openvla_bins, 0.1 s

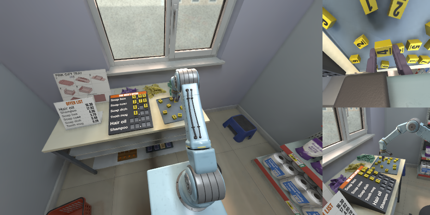R 117 -71 958, -1 65 76, 97 -18 17, 32. Camera 732, 0 -69 -73

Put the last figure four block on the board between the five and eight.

118 129 124 130 136 140 5
